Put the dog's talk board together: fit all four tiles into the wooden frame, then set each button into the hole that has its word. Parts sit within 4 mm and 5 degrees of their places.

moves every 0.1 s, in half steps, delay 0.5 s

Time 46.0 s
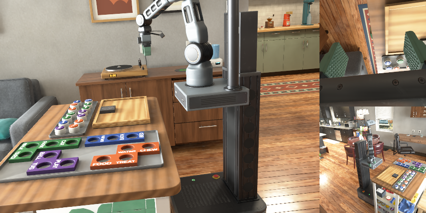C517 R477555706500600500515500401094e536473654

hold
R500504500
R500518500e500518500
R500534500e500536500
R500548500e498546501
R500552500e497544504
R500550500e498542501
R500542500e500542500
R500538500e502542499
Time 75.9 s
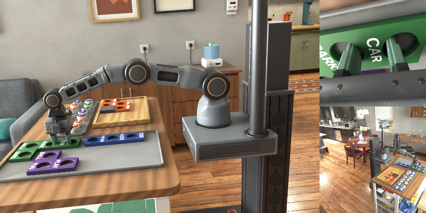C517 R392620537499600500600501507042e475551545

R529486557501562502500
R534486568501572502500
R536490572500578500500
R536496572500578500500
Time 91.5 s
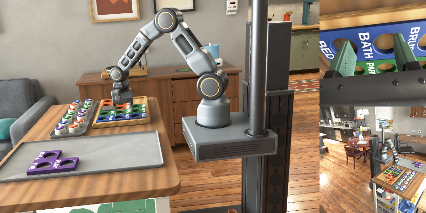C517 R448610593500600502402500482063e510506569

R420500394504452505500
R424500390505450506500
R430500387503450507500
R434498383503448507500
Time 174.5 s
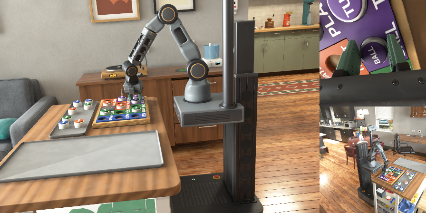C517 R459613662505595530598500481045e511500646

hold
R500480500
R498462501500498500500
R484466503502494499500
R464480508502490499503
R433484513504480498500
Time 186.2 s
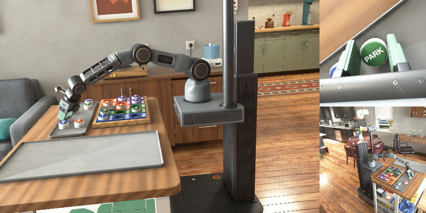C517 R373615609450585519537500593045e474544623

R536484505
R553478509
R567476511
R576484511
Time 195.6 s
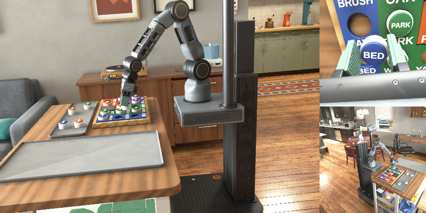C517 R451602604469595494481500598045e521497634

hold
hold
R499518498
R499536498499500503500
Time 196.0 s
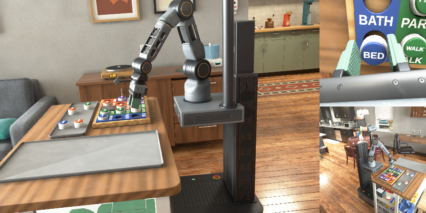C517 R461603599471595491470500595045e526495634

R499540498
R500532500
R500522500
R500500500
hold
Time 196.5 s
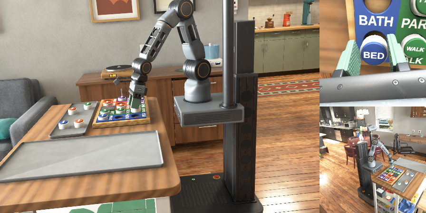C517 R460604599471595491470500596045e525496634

hold
R500502500500500500503
hold
R500494500501500502520
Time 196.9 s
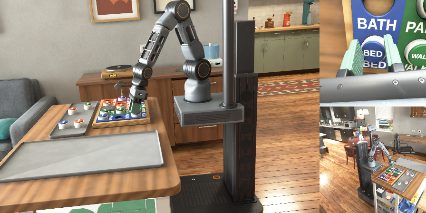C517 R460609598469595489470501595036e522497632

R500474500
R503460501498502501500
R505462502497506504500
R508470503498510510525
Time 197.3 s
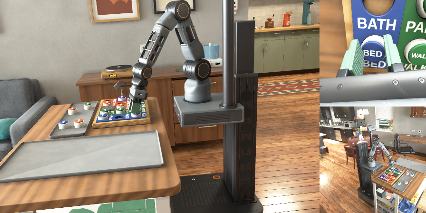C517 R460609598470595490470501595035e522497632

R515462504499516516500
R523448507496522520500
R526440508495526522500
R528436509497530526500
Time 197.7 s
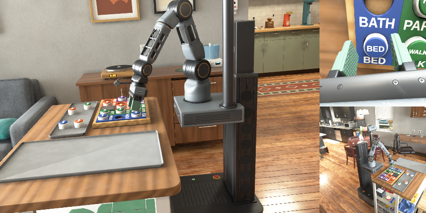C517 R460604598469595490471501596055e526496634

R531430510500532529500
R529432511499532527500
R521446508499526522500
R513464505500516515500
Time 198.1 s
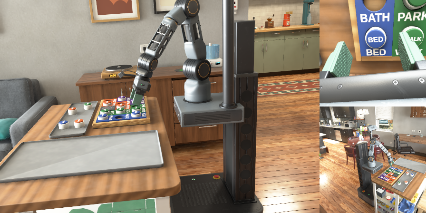C517 R464596599459591492482500598080e536493639

R505484502501508506500
hold
R500500500
hold
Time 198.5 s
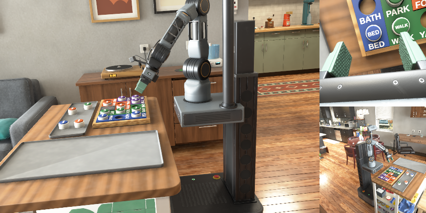C517 R470581601441581502504500600080e549493650

R494502501
R477506502500502500500
R453510504501504497478
R422514508500506496500
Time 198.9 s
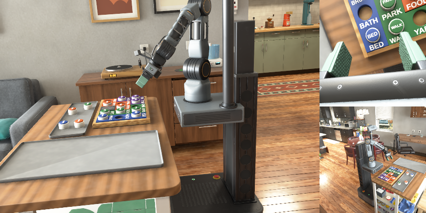C517 R472576602436576507512500599080e551493653

R398520512500510496500
R383522515500510496500
R379524514497510495500
R380524516497512495500
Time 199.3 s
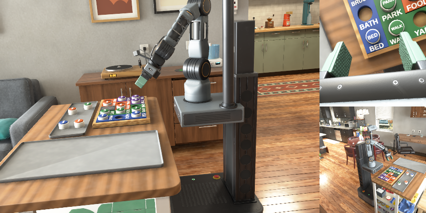C517 R470577602436576508512500599080e550493652

R381524520497512495500
R383524524497512495500
R383526528498512496500
R383528532499512494500
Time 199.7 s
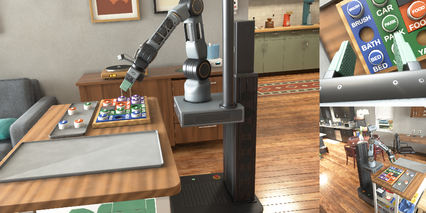C517 R450581604440579512518500598059e537493640

R385530538499514494500
R391532546497514495500
R396534555497514493500
R402534563497516493500
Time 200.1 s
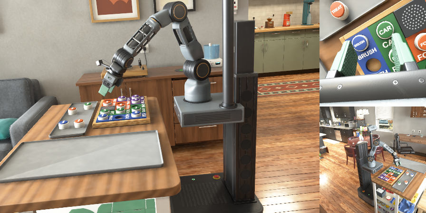C517 R424586609445582515527500596058e516499632

R412534567495516494500
R422536574495516494500
R432534576497516493500
R443528573497514495500
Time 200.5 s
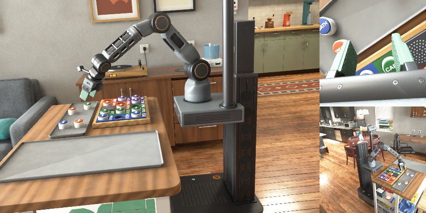C517 R400593617451585520537500593058e496511630

R457522560496512495500
R473518541496508497500
R484514523
R493506510
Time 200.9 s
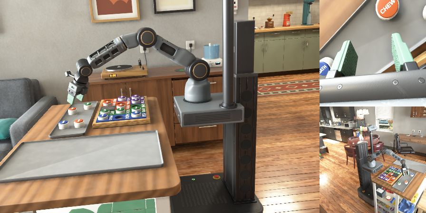C517 R380601632458588522547500588058e480527634

hold
R500500500
R499500498500502500500
hold
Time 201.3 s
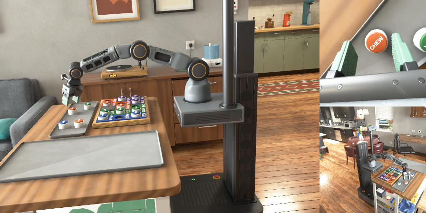C517 R371606645464590523555500583058e472542639

hold
R500512500
R502526499
R502532499
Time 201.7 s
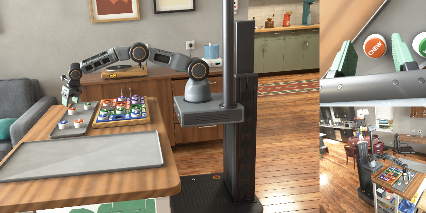C517 R370607647464590523555500583058e471544640

R500528500
R500522500
R500514500500498500479
R501508502
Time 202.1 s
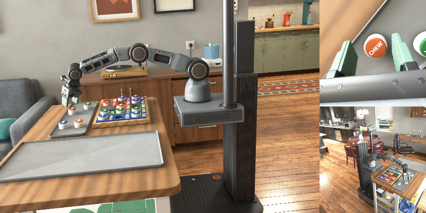C517 R370608646464590524556500583058e471544640

R501504502500500500500
R500502500
hold
hold
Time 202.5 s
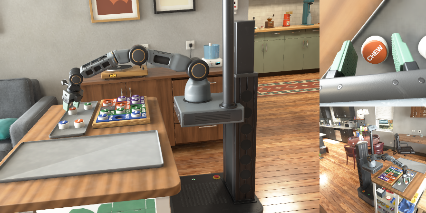C517 R370614646464590524556500583058e470547640

hold
hold
R500500500500500500490
hold
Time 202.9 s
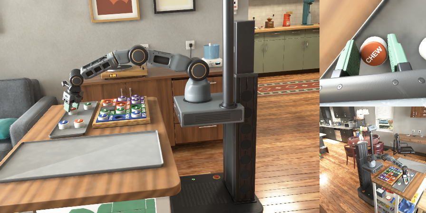C517 R370615646464590524555500583046e470547640

hold
R500486500
R500470500
R500458500
R501456502
R507468506
R514480511
R527482520
